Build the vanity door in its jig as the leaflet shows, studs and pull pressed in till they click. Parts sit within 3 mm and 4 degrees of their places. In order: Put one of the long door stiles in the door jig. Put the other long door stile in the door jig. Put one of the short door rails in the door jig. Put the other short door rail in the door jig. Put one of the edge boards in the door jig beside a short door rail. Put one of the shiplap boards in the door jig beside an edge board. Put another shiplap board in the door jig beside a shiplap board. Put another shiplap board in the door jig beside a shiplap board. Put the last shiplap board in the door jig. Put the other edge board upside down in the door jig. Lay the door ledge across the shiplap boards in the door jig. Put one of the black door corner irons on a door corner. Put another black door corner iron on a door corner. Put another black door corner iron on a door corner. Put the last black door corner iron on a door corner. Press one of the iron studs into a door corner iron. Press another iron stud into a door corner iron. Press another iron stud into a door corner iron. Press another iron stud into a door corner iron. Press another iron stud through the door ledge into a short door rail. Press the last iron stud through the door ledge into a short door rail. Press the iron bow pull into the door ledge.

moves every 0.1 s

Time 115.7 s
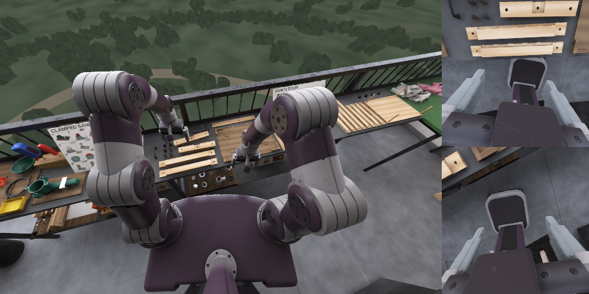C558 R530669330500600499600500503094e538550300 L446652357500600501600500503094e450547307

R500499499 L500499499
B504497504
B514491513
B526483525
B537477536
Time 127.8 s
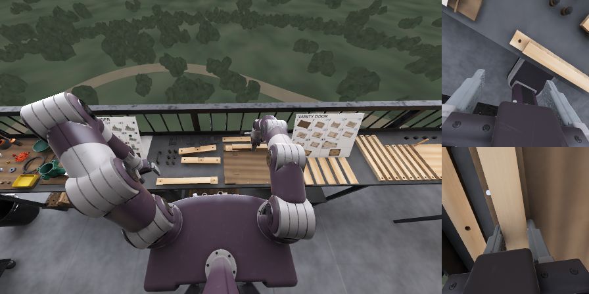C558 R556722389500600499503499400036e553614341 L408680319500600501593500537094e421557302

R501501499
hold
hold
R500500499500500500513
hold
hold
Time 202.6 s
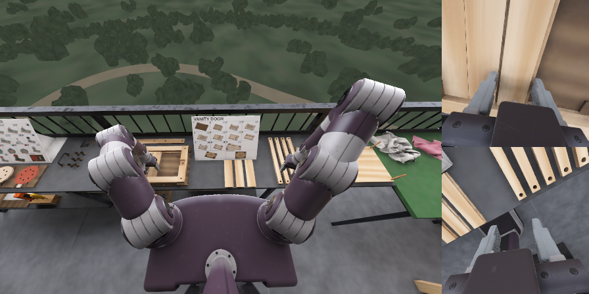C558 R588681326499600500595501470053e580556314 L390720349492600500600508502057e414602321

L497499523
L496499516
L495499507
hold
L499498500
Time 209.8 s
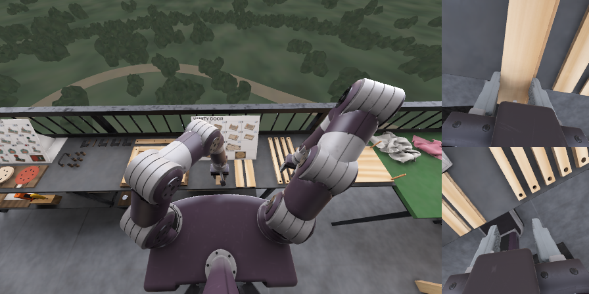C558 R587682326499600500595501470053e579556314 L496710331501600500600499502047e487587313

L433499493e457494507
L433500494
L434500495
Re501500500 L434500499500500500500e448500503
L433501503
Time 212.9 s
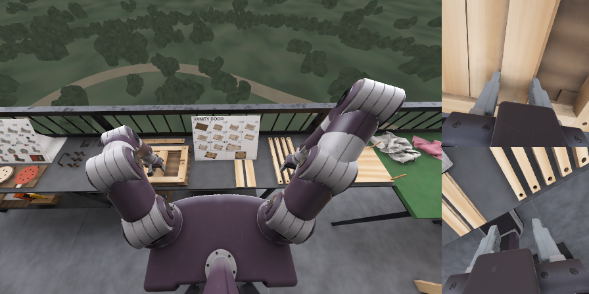C558 R588681326499600500595501470053e580556313 L402720346497600501600503501047e420600318

L500504499500500505500
L501502499500500503500
hold
L501502499
hold
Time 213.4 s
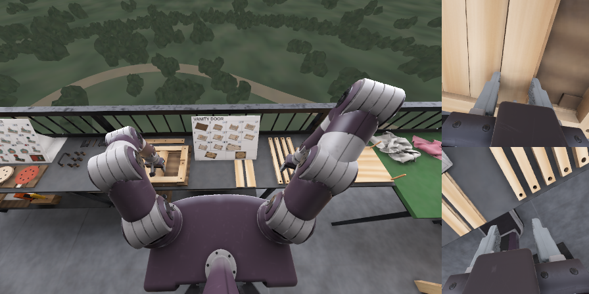C558 R588682326499600500595501470053e580556314 L402720346492600500600508501047e422601319

hold
L500500499
L500499499
hold
L500499499500500500510
hold
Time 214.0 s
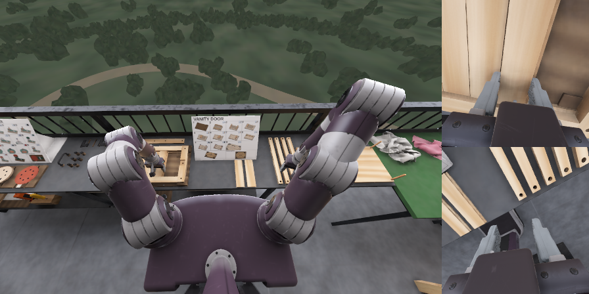C558 R588681326499600500595501470053e580556313 L402720346492600500600508501057e422601318

hold
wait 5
L501499499
hold
hold
hold
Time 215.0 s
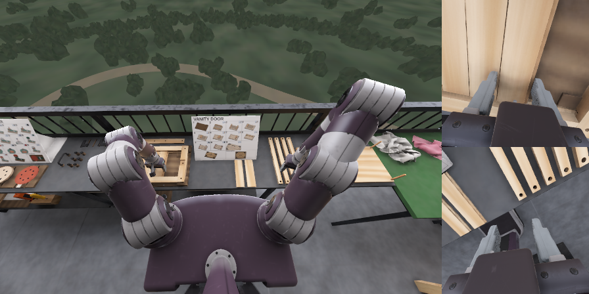C558 R588681326499600500595501470053e580556313 L402720346492600501600508501057e422601318

L500499507
L499498516
L498498521
L498499521
L496499515
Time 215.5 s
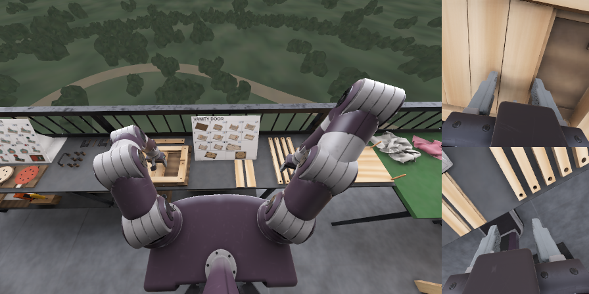C558 R588682326499600500595501470053e580556313 L401720355492600500600508501057e423603322

L495499508
hold
L499499500
hold
hold
L500491499
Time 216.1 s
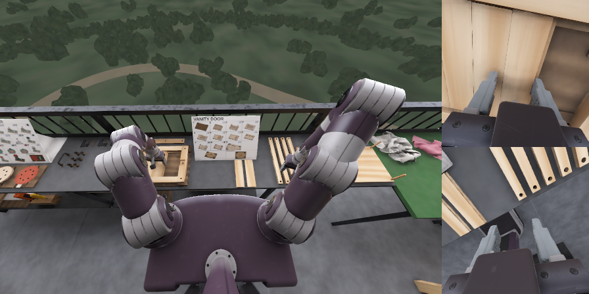C558 R588681326499600500595501470053e580556313 L400720357492600500600508501057e422605322

L501482499501500500503
L508472498
L519467496
L538476492
L556491489500500499500
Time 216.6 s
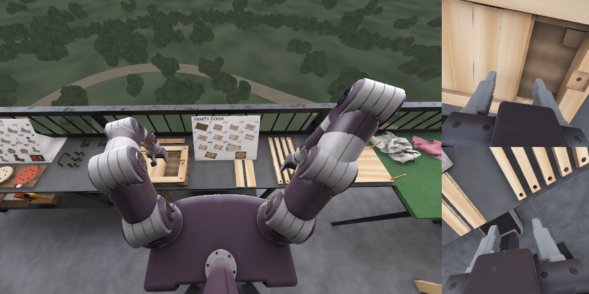C558 R588681326499600500595501470053e580556313 L409707355491600502600509501060e429591320

L565498488501500498500
L568500488
L567500488500500498500
L566500487500500497500
L565501487
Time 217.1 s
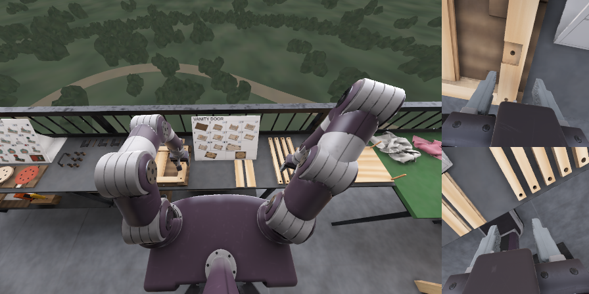C558 R588682326499600500595501470053e580556313 L445707350493600503600507502060e450586319

L566501487500500497500
L567500488500500497500
L567500487500500497500
L567501487500500497500
L566501487499500497500
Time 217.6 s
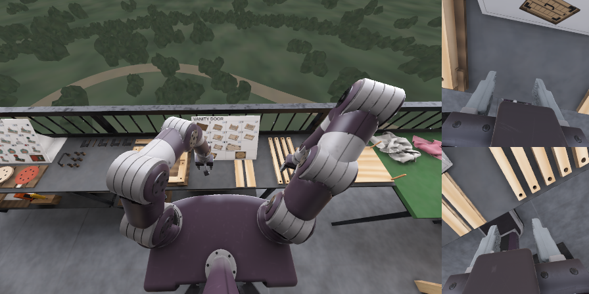C558 R587682326499600500595501470053e579556313 L480707344496600504600504502060e473586315

L567500487
L567500488499500497500
L566501487499500497500
Re500499500 L566501487498500498500e533515486
L566500487498500498500
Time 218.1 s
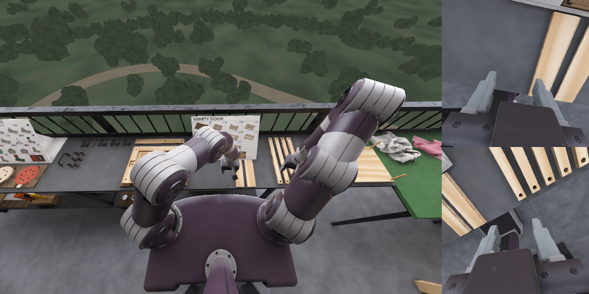C558 R587682326499600500595501470053e579556313 L517708338498600502600502502060e493592309

L565500487
L558500489
L549500490
L535500493
L522500495
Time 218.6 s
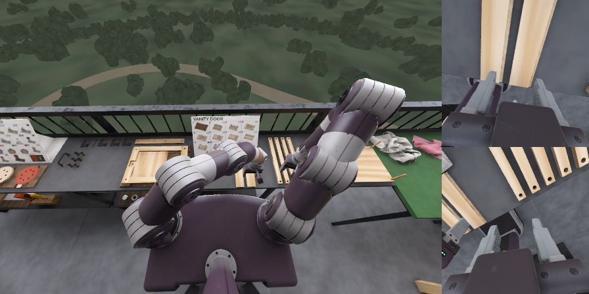C558 R587682326499600500595501470053e579556314 L545708333499600501600501502060e507600303

L510499497
hold
hold
hold
hold
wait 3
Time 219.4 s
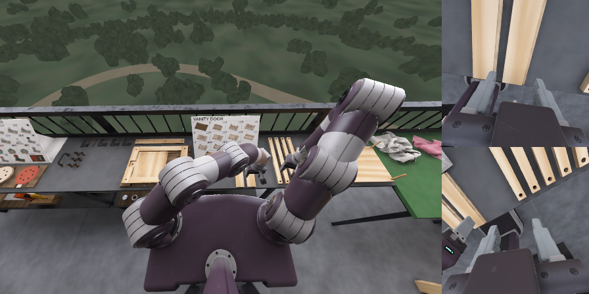C558 R587682326499600500595501470053e579556314 L548708333500600501600500502060e508601303

L499505500
L499513500499500500500
L499522499
L499528499500500499500
L499526499
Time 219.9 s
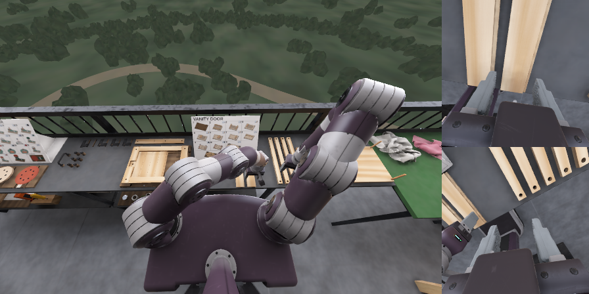C558 R587682326499600500595501470053e579556314 L548717333500600500600500502060e509610304

L499521499
L499515499
L499511499
hold
L499501499
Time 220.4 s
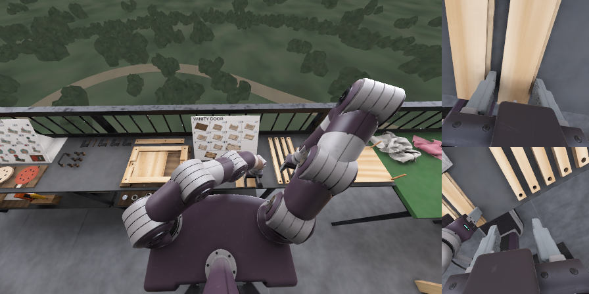C558 R587682326499600500595501470053e579556314 L548725333500600500600500502060e509617304

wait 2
L499499499500500500460
L499499499500500500460
L499499499500500500460
L499499499500500500490
L499499499500500500490
L499499499500500500490
hold
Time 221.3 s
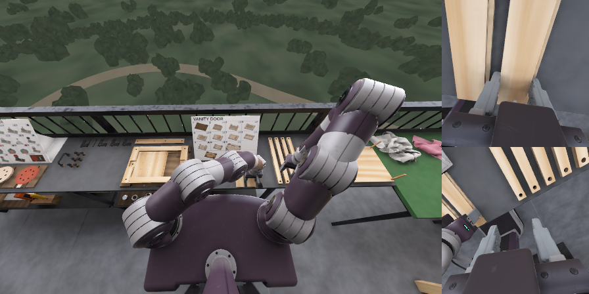C558 R587682326499600500595501470053e579556314 L547725333500600500600500502047e509617304

hold
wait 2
L499491499
L498481499
L493468499
L484460499
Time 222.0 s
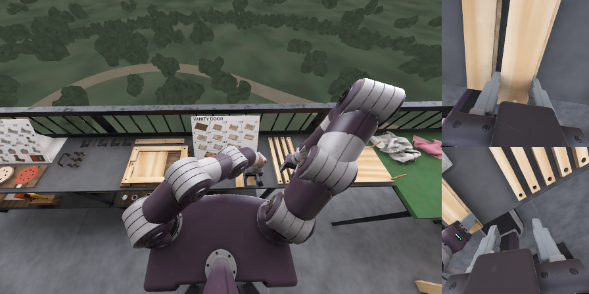C558 R587682326499600500595501470053e579556313 L545715333501600500600499502047e508609304

L462470499
L441486498
L431495498
L430498498
L429500497e463487507
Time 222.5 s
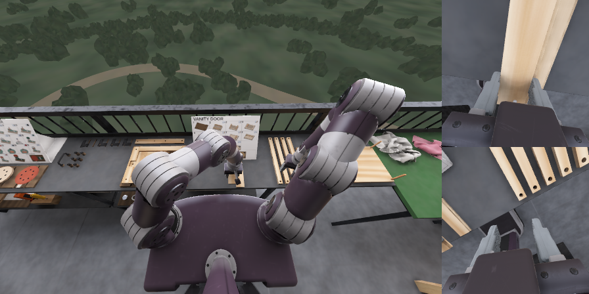C558 R587682326499600500595501470053e579556313 L514709332501600500600499502047e494591307

L429501497
L429500497
L429500497
L429500497
L429501497
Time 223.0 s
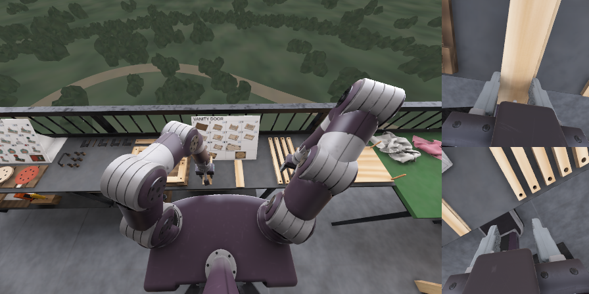C558 R587682326499600500595501470053e580556314 L476710331501600500600499502047e471586312

L430501499
L430500502
L431500507500499501500e451503502
Re498501499 L431501512e452506500
L433501518
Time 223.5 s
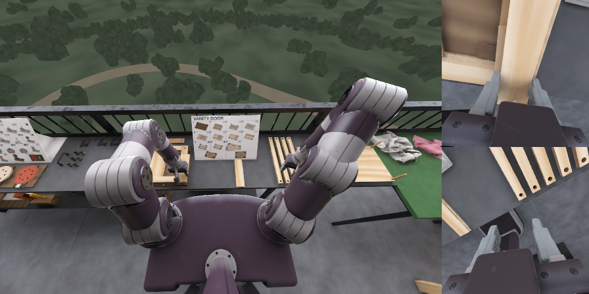C558 R588681326499600500595501470053e579555313 L439710336502600500600498503047e445586314

L435500523
L443501524
L451502522
L468506514
L483509507
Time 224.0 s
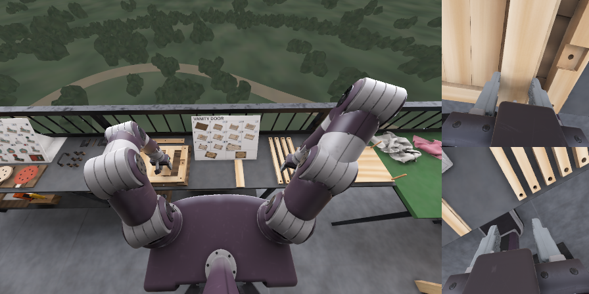C558 R588681326499600500595501470053e580555313 L415712346501600499600499503047e429592316

L494507502
L498502500
hold
hold
L501500500503501500500
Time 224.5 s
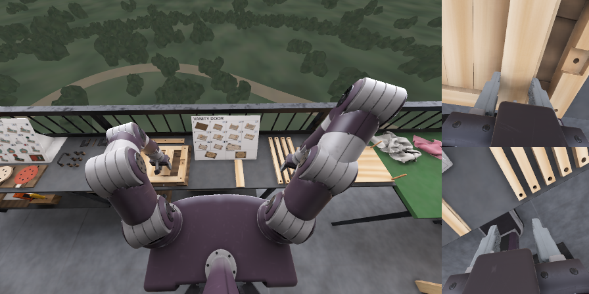C558 R588681326499600500595501470053e580555313 L414713346500600500600500502047e427594317

L501502501505501500500
L500503500505501500500
L500504499
L500503498
L500502498
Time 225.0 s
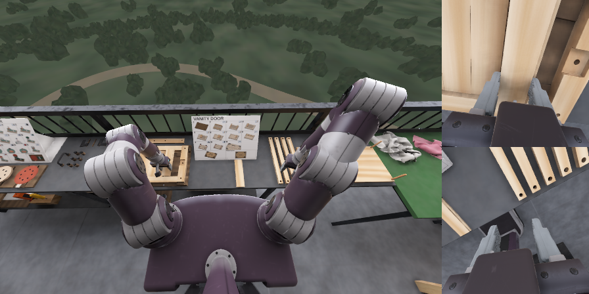C558 R588681326499600500595501470053e580555313 L414715346500600506600500501047e427595316

L500502498498500500500
L500504499495500501500
L500506499496500502500
L500507499499500504500
L500505500500500505500
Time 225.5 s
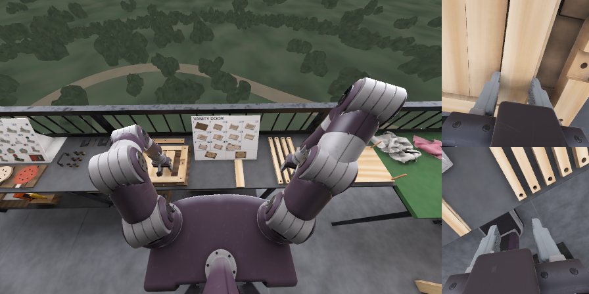C558 R588681326499600500595501470053e580555313 L414719346496600501600504501047e428598318

L501504499500500505500
L500502499500500504500
hold
hold
hold
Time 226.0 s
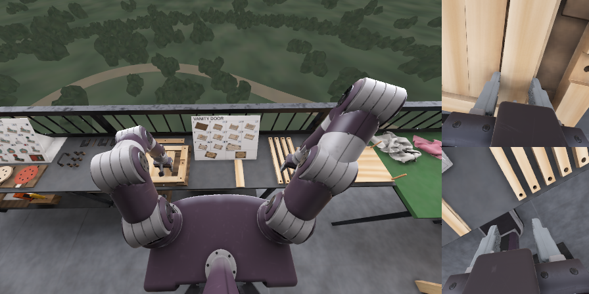C558 R588681326499600500595501470053e580555313 L414720346491600500600509501047e430600318

L500500499501500499510
hold
L500500499500500500500
hold
hold
